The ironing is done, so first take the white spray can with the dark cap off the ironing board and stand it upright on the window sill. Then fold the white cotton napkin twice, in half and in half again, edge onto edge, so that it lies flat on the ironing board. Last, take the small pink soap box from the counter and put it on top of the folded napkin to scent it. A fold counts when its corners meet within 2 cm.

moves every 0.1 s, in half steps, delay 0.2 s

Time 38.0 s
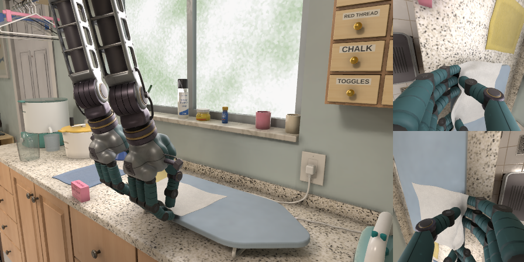C512 R478597446523593527439536429003t500492732i537528735m500523735r463520735e428408413 L443596478524593527561464571000t500515733i537493735m500487736r463493735e388408454

Ri500495500r500494500 Lt500491496i500504499m500507497r500503499
Ri500495500r500494500 Lt500490496i500504499m500508497r500504499
Ri500499500r500494500
Rr500494500
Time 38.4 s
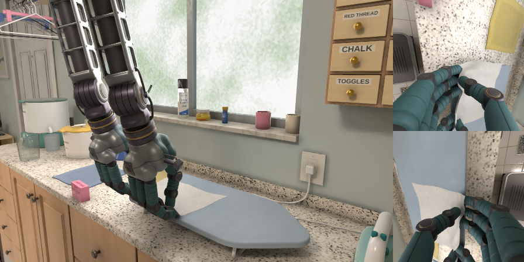C512 R478597446523593527439536429002t500492732i537523735m500523735r463512735e428408413 L443596478524593527561464571000t500514732i537497734m500487736r463496734e388408454

Rt500502499i500498499m500499499r500499499
Rt500505498i500496499m500497499r500499499
Rr500500499
hold
Ri500496499
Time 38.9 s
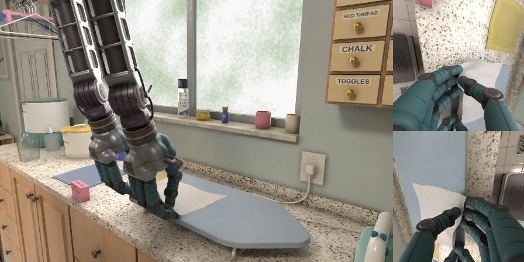C512 R478597446523593527439536429000t500493731i537522735m500522734r463507734e428408413 L443596478524593527561464571000t500513732i537498733m500486736r463498733e388408454

hold
hold
hold
hold
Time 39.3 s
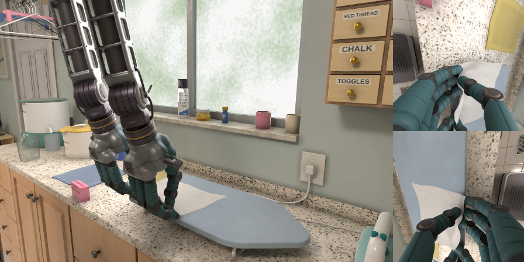C512 R478597446523593527439536429000t500494731i537522735m500522734r463507734e428408413 L443596478524593527561464571000t500513732i537498733m500486736r463498733e388408454

L501496496
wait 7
R502494501 L498494499
R507476507499500502500 L505478506496500502500
R514458512495500504500 L512460511494500505500
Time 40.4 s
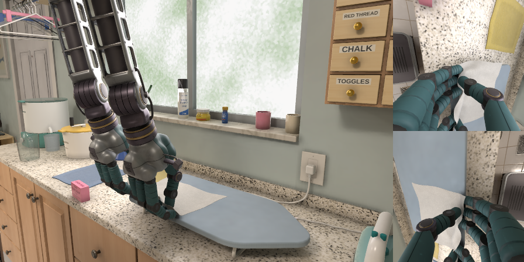C512 R478597446523593527439536429000t500494731i537522735m500522734r463507734e428408413 L443596478524593527561464571000t500513732i537498733m500486736r463498733e389408454

R515456513494498505500 L516458512493500507500
R516466509495498504500t500504498i500498499m500497499 L517466507
R513476509498500503500t500505498m500496499r500499499 L514478508497498505500
R509478511498500503500t500506497 L510482510e584518361
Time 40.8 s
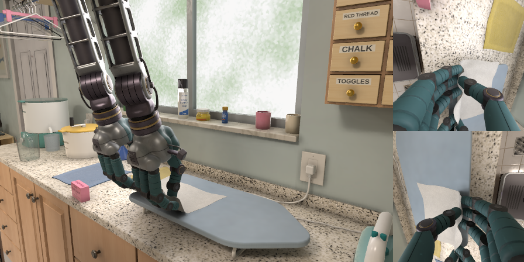C512 R480591448521595524439532428000t500494731i537519734m500522734r463507734e433402405 L444590480521595523562469572000t500513732i537498733m500486736r463498733e391403442

R509476511498500503500 L516474512500500503500e579526365
R510474507497500505500 L517470510500500503500e562528387
R514470512497500505500t500505498 L518468515499500504500e554532410
R528462527493500507500 L529464528494500508500e562550419
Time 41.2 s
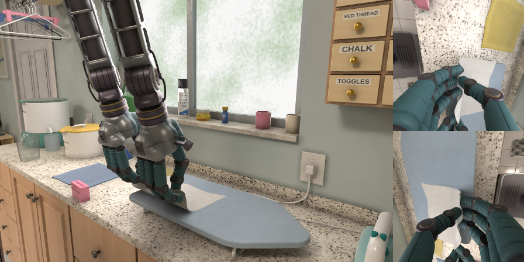C512 R482587450519596521438529427000t500494731i537517733m500522734r463506733e438399399 L447586482519596520562473573000t500513732i537498733m500486736r463498733e404404419

R545454544487500511500e586512451 L546458542491500513500e569564441
R558466553485500514500e595532469 L555470554488500516500e571578479
R561488556487500515500e589552499 L557494558487500515500e565584519
R554516555491500513500e581568521 L552520559489500512500
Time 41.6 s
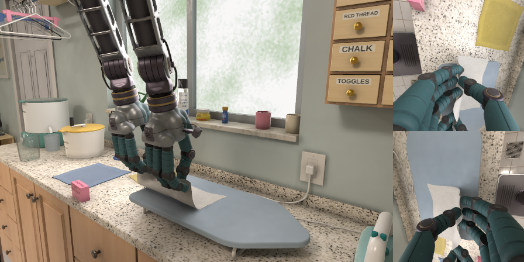C512 R488579455515598515437521426000t500495731i537517733m500523735r463506733e449398390 L454578487515598515564479574000t500513732i537498733m500486736r463498733e415411403

R546530552493500510500e578574525 L544534553493500507500
R536536540495500507500e561570528 L534540541495500504500
R529534532e541560529 L527536534497500500500
R522532525502500501500 L522534528498500499500
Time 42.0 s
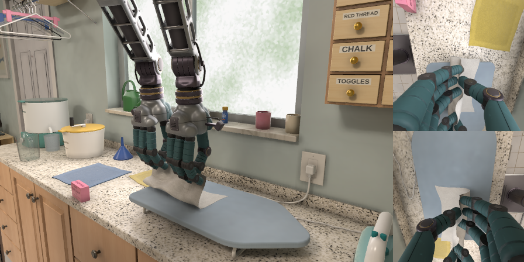C512 R499581466505600505435507424000t500495731i537517733m500523735r463506733e465410392 L465580498504600506565493575000t500513732i537498733m500486736r463498733e427428409

R518528523 L519530525500500497500
R517528522501500498500 L517532522500500497500
R515532520 L515532523
R512530521500500500500 L515532520501500498500
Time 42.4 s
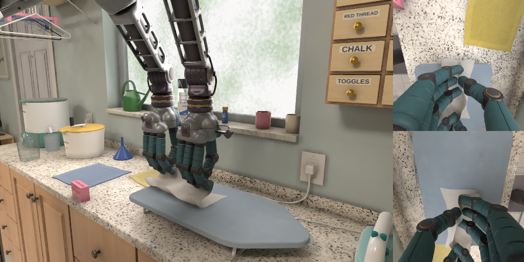C512 R505588472503600503435504424000t500495731i537517733m500523735r463506733e472420397 L471588504502600503565497576000t500513732i537498733m500486736r463498733e431438417

R512524518 L512526518
R507512510e517528510 L506514509
hold
L497496498500500497500
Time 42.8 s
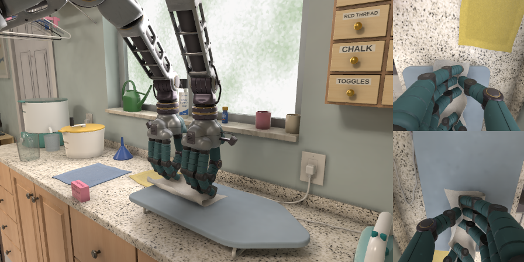C512 R508595476502600502435503424000t500495731i537517733m500523735r463506733e474428401 L475595508502600502566497575000t500513732i537498733m500486736r463498733e433445422

R494496498 L497494498
hold
hold
R497496500
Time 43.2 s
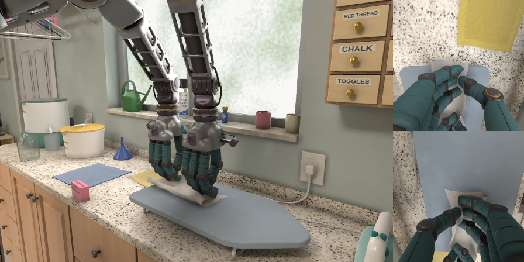C512 R509596476502600503435504424000t500495731i537517733m500523735r463506733e476428401 L475595509502600502565497576000t500513732i537498733m500486736r463498733e433445423

hold
L496496499
hold
hold
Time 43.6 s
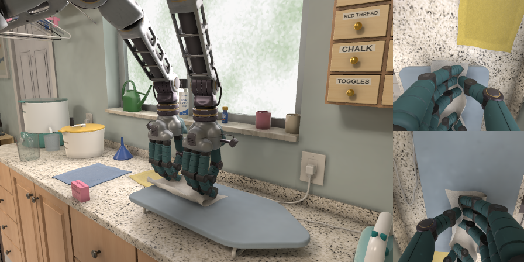C512 R509596476502600503435504424000t500495731i537517733m500523735r463506733e475428401 L475595509503600502565497576000t500513732i537498733m500486736r463498733e433445423

R499496502 L497498500
R504496505 L500498503
R508498506 L501498506
R510498507 L501498506
R508498506 L499498504
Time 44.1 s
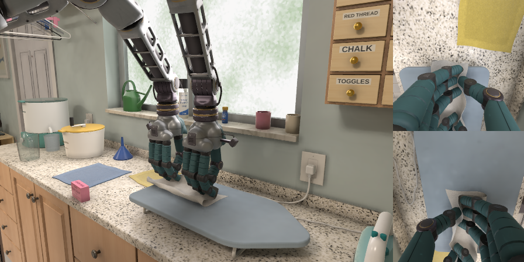C512 R509596477503600503435504424000t500495731i537517733m500523735r463506733e476428401 L475595509503600502565497576000t500513732i537498733m500486736r463498733e433445423

R505496506t500500499m500495499r500502501 L502496504t500495497i500497500m500506497r500496500
R504496508t500494500i500497501m500492500r500505501 L504496505t500498499i500494501m500505498r500494501
R504496508t500484501i500502501m500497500r500513501 L503496507t500506500i500486502m500498499r500486502
R504496508t500490501i500497501m500493500r500506501 L501496508t500502500i500492501m500503499r500493501
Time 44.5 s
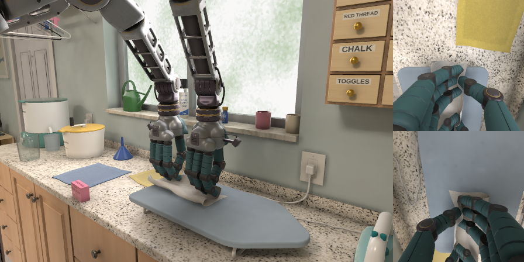C512 R511596478502600503435503424000t500494731i537517733m500523735r463506733e477430402 L476596510502600502565497576000t500513732i537498733m500486736r463498733e433446424

R504496505t500489501i500503501m500501500r500508501 L501496508t500507500i500491500m500497499r500491500
R503496507t500496500i500501500m500500499r500503501 L504496508t500502500i500497500m500499500r500497500
R503496507t500492500i500507500m500507500r500508500 L505496506t500507500i500493500m500493500r500493500
R503496507t500498500i500502500m500502500r500502500 L505496506t500502500i500497500m500497500r500497500
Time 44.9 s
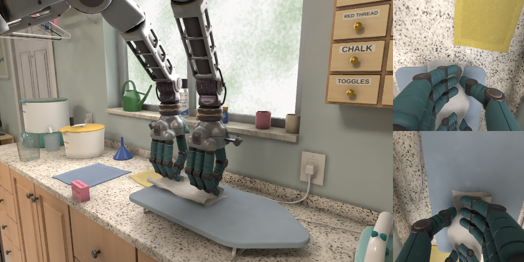C512 R513596480502600503435504424007t500481732i537516735m500516735r463516735e477431402 L477596512502600502565497576002t500517732i537487734m500486735r463487734e433447425

R504496505t500494500i500506500m500506500r500506500 L503496507t500507500i500493500m500493500r500493500
R505496506t500498500i500502500m500502500r500502500 L503496507t500502500i500498500m500498500r500498500
R504496508t500493500i500507500m500507500r500507500 L503496507t500507500i500493500m500493500r500493500
R503496507t500498500i500502500m500502500r500502500 L503496507t500502500i500498500m500498500r500498500
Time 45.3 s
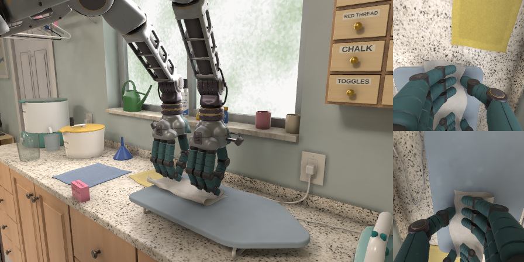C512 R514596481502600503435503424017t500476732i537522735m500521734r463521735e478433403 L478596513502600502565497576013t500522732i537481734m500480735r463481734e434448426

R503496507t500493500i500506500m500507500r500506500 L503496507t500507500i500493500m500493500r500493500
R504490508t500490500i500510500m500510500r500510500 L504492508t500511500i500489500m500490500r500489500
R505474511t500486500i500514500m500514500r500514500 L506474512t500516500i500485500m500485500r500485500
R507452510t500499500i500501500m500501500r500501500 L508450513t500501500i500499500m500499500r500499500
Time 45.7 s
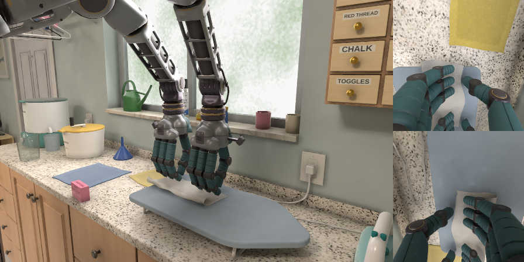C512 R515596483502600503435503424028t500471732i537527735m500527734r463527735e478434403 L480595515502600502565497576023t500527732i537475734m500475735r463475734e434449427

R516434502t500498500i500501500m500501500r500501500 L505434513501508496500t500502500i500499500m500499500r500499500
R526428484t500497500i500502500m500502500r500502500 L502436511500518493500t500503500i500498500m500498500r500498500
R538440453t500490500i500510500m500510500r500510500 L492458504501528488500t500510500i500490500m500490500r500490500e478466517
R545454426501502498500t500499500i500501500m500501500r500501500e532476434 L485484497502534487500t500501500i500499500m500498500r500499500e475466522
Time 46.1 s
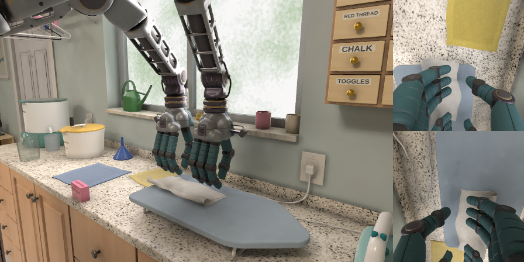C512 R518588485503600503435504424044t500463732i537534735m500535735r463534735e478431401 L482588517503600502567496574040t500536732i537467735m500467735r463467734e432446428

R547466409t500496500i500504500m500504500r500504500e536476425 L480498493500538486500t500504499i500496500m500496500r500496500e471464531
R547466406503502500500e535478422 L482494495500538486500e466462542
R546466407t500492500i500509500m500508500r500509500e530482426 L481492496500536486500t500509500i500491500m500492500r500491500
R546468407500502500500t500499500i500501500m500501500r500501500e535490419 L480494493500536486500t500502500i500498500m500498500r500498500
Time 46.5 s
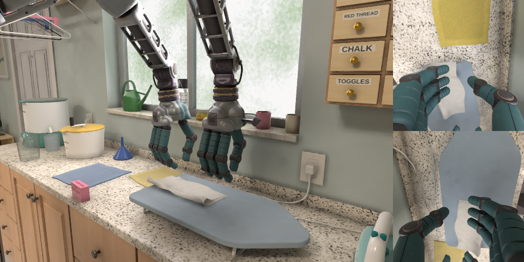C512 R527578472504600504435505425054t500457732i537540735m500540735r463540735e482423388 L480583517512599502582489557052t500541732i537461735m500461735r463461734e426436431

R547468409t500495500i500505500m500505500r500505500e529490425 L479494495500536486500t500506500i500495500m500494500r500495500
R546468410500502500500t500498500i500501500m500502500r500501500e521488432 L481494496499536484500t500503500i500498500m500497500r500498500
R541470418t500492500i500507500m500507500r500507500e522496435 L481494496499536484500t500508500i500492500m500492500r500492500
R535474429500502500500t500498500i500501500m500501500r500501500e522500442 L481494496499536484500t500502500i500498500m500498500r500498500
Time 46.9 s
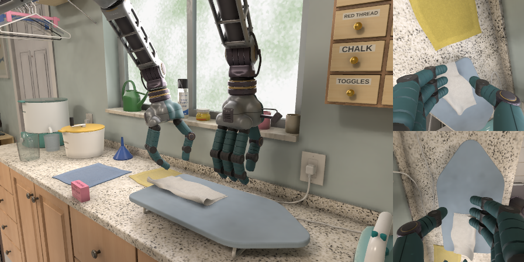C512 R537572453505600505434507425064t500452732i537545735m500545735r463545735e487417371 L477582516522598498592480533063t500547732i537455735m500456735r463455735e417428439

R525480444t500494500i500506500m500505500r500506500e516502460 L482494495499536484500t500506500i500494500m500494500r500494500
R518484461t500490500i500510500m500510500r500510500e508502479 L481494496499536484500t500510500i500490500m500490500r500490500
R507490480t500488500i500512500m500512500r500512500e506508495 L480496498500536486500t500512500i500488500m500488500r500488500
R500494493 L481496496500536486500m500492500
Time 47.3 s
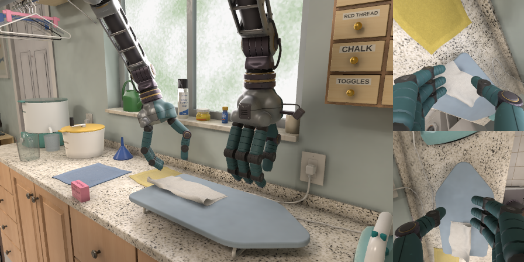C512 R545567438505600506433508426074t500448732i537550735m500550735r463550735e489414357 L474582515531595492595470507074t500552732i537450735m500450735r463450735e407423451

R498496499498502499500 L483494496498536486500
L481494496498536486500
L481496496498536486500
L481498496499536484500
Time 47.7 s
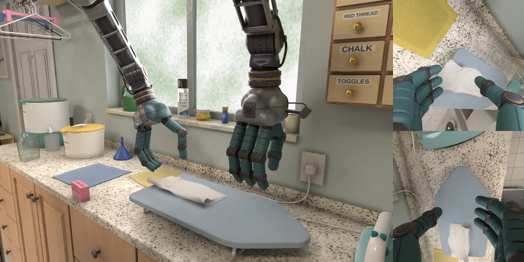C512 R546567435505600506433507426096t500437732i537561735m500561735r463561735e489414355 L471582513536592483590461482096t500563732i537439735m500439735r463439735e398422461

L483496496499536484500
L482502497500536486500
L485524497499532487500
L485552497498526489500
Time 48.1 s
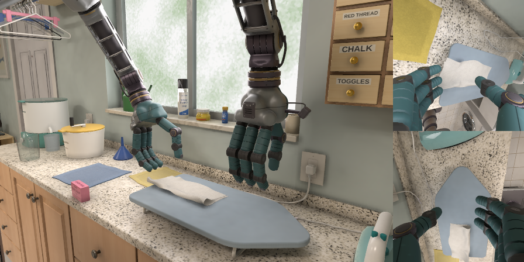C512 R547567435505600505433507426097t500436732i537561735m500561735r463561735e489414355 L468582512540588473578452459097t500564732i537438735m500439735r463438735e391424470

L490574497499516492500
L493580500
L497568498
L497550498e518544513
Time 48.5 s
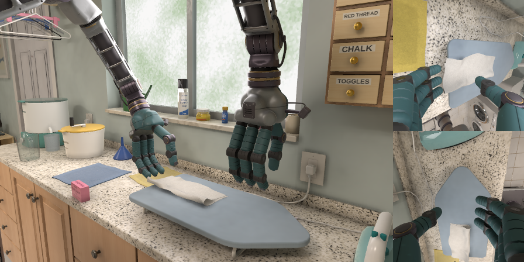C512 R547567435505600505433507427097t500436732i537561735m500561735r463561735e489414355 L466591512540585465564447445097t500564732i537438735m500439735r463438735e390434479

L497524498e517526504
Le510512500
hold
L497496500502500501500
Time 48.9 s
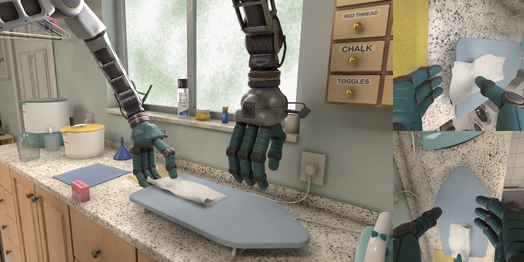C512 R546567435505600505433507426097t500436732i537561735m500561735r463561735e489414355 L466603511540584464564446445097t500564732i537438735m500439735r463438735e392442482

R497496500
L499496502
L498492513504500505500
L496488529509500509500
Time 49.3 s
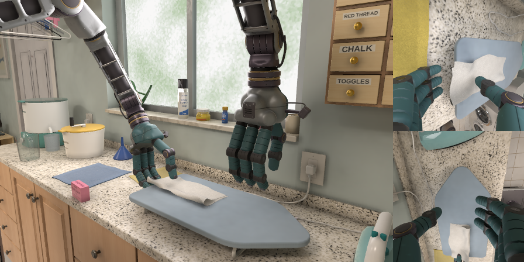C512 R546567435505600505433507427097t500436732i537561735m500561735r463561735e489414355 L466602511540585465564447445097t500564732i537438735m500439735r463438735e392442482

L500488542512500511500
L499494546512500514500
L499502536509500511500
L498510523507500507500
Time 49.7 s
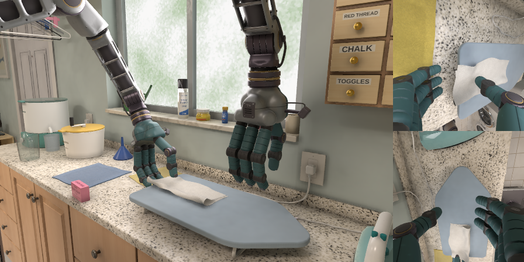C512 R546567435505600505433507427097t500436732i537561735m500561735r463561735e489414356 L466601517536588469567453443097t500564732i537438735m500439735r463438735e395441479

L497516510
L498516503
L493510500
L490502497
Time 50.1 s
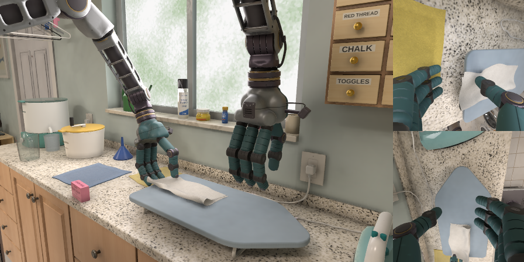C512 R547567436505600505433507426097t500436732i537561735m500561735r463561735e489414355 L466603523530591473569459440097t500564732i537438735m500439735r463438735e399444477

L487496498
L485498497
L485498497
L486496495t500501500
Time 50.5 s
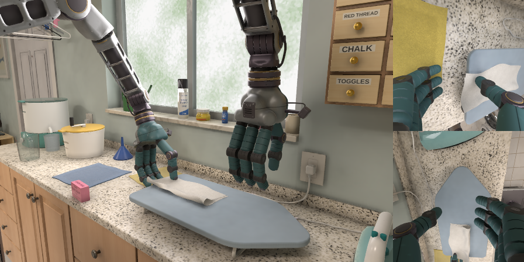C512 R546567435505600505433507427097t500436732i537561735m500561735r463561735e489414355 L465605523531591474569459440097t500564732i537438735m500439735r463438735e399444478

L491486496498500499500
L495478497497500498500
L502474487495500494500
L505478472491500489500
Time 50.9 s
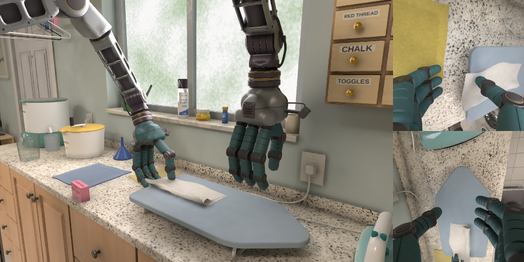C512 R546567436505600505433507427097t500436732i537561735m500561735r463561735e489414355 L463605522531591473569459441098t500565732i537438735m500439735r463438735e397443478

L508488461491500489500
L508496461490502490500
L508502464493502493500
L506506475495500494500
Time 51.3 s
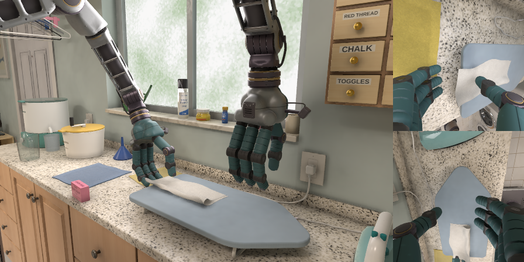C512 R546567435505600505433507427097t500436732i537561735m500561735r463561735e489414355 L464601517537588469567452443098t500565732i537438735m500439735r463438735e393440480

L502504487
hold
hold
hold
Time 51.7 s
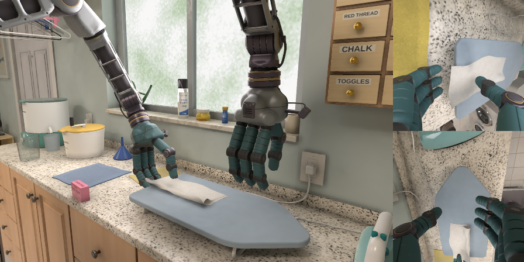C512 R546567436505600505433507426097t500436732i537561735m500561735r463561735e489414356 L466602512540585466564448444098t500565732i537438735m500439735r463438735e391441482

L504496488t500499500i500501500m500501500r500501500
L509496480t500496500i500502500m500502500r500502500
L513494478t500498500
L510490485t500495500i500505500m500505500r500505500
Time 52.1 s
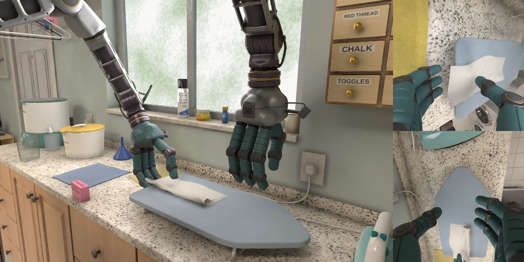C512 R546567436505600505433507427097t500436732i537561735m500561735r463561735e489414355 L467602510540585466564447445097t500564732i537439735m500439735r463439735e392441482

L509486491t500495500i500505500m500505500r500505500
L505482493t500493500i500507500m500505500r500507500
L500480497m500505500
L496476502t500495500i500505500m500505500r500505500
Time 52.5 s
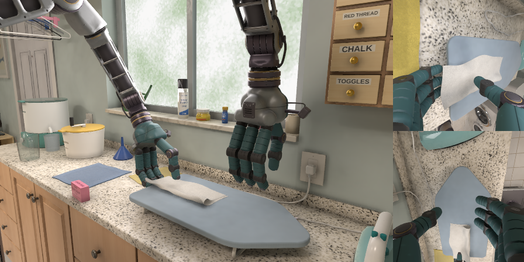C512 R546567436505600505433507426097t500436732i537561735m500561735r463561735e489414355 L470601507540585466564447444087t500559732i537444735m500444735r463444735e393439480

L493474503t500495500i500505500m500505500r500505500
L494474501t500493500i500505500m500506500r500505500
L496480499t500495500i500505500m500506500r500505500
L498482499t500493500i500506500m500506500r500505500
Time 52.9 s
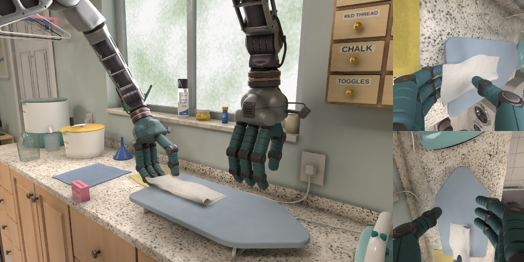C512 R546567435505600505433507427097t500436732i537561735m500561735r463561735e489414355 L469596508540585466564447444076t500553732i537450735m500449735r463450735e392436479

L501486498i500506500m500506500r500505500
L501488498t500495500i500506500m500506500r500505500
Lt500495500i500505500m500505500r500505500
Lt500497499i500502499m500503499r500501499
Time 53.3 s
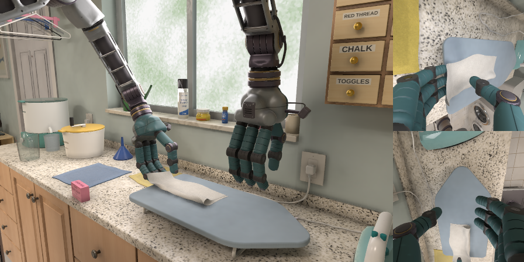C512 R546567435505600505433507427097t500436732i537561735m500561735r463561735e489414355 L470594507540585466564447444062t500547732i537456735m500456735r463456735e391434478

Lt500494499i500503499m500504499r500503499
Lt500494498i500503499m500504499r500503499
Lt500496500i500504500m500503500r500504500
Lr500503501
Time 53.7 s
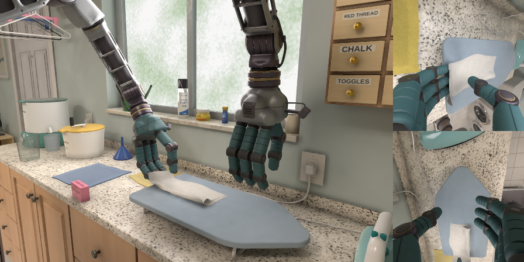C512 R546567436505600505433507426097t500436732i537561735m500561735r463561735e489414355 L470593507540585466564447444052t500541731i537461734m500461734r463460734e391434478

Lt500501501i500499501r500499501
Lt500497500i500501500m500503500r500501500
Lt500500501i500500501m500500501
L496498499t500497500i500502500m500501500r500503500
L494500501i500504500m500502500r500504500
L493502503t500495500i500506500m500506500r500504500
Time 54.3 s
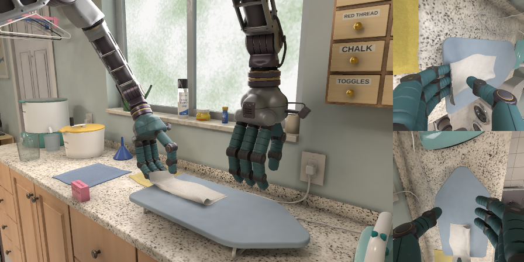C512 R546567436505600505433507427097t500436732i537561735m500561735r463561735e489414355 L470593507540585466564447444045t500538731i537463735m500465735r463462734e391434478

L492502504i500505500r500505500
L492500504t500496500i500505500m500505500r500504500
L492500504t500496500i500505500m500505500r500504500
L492500504t500496500i500505500m500505500r500504500
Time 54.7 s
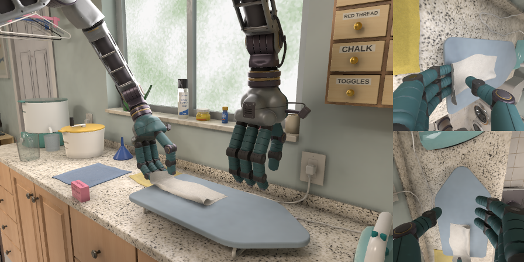C512 R546567436505600505433507427097t500436732i537561735m500561735r463561735e489414355 L469594508540585466564447444037t500534732i537468735m500469735r463467734e391435478

L492502504t500496500i500505500m500505500r500504500
L492502504t500496500i500505500m500505500r500504500
L492500504t500496500i500505500m500505500r500504500
L493500503t500496500i500504500r500504500
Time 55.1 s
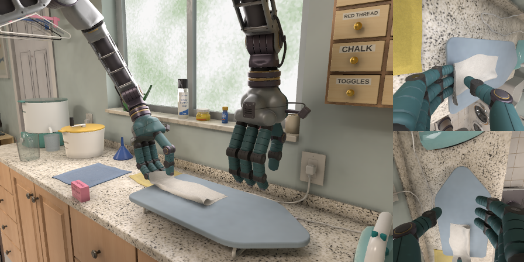C512 R546567435505600505433507427097t500436732i537561735m500561735r463561735e489414355 L468595509540585466564447445027t500530732i537474735m500475735r463472734e391435479

Lt500496500r500504500e511510498
Lt500500501r500499500
Lt500498499i500502499m500503499r500501499
Lt500498500i500502500m500503500r500502500
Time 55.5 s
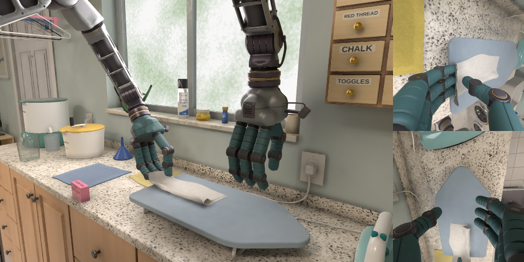C512 R546567436505600505433507427097t500436732i537561735m500561735r463561735e489414355 L467596510540585466564447444017t500525731i537479735m500479735r463477734e391436479

Lt500495500i500505500m500505500r500504500
Lm500504500
Lt500496500i500505500m500505500r500504500
Lt500496500i500505500m500505500r500504500
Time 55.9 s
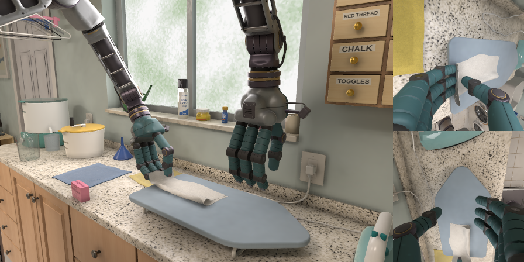C512 R546567436505600505433507427097t500436732i537561735m500561735r463561735e489414356 L467596510540585466564447444012t500523732i537482735m500482735r463479734e391436479

Lt500496500i500505500m500505500r500504500
Lt500496500i500505500m500505500r500504500
Lt500496500i500505500m500505500r500504500
Lt500495500i500505500m500506500r500504501
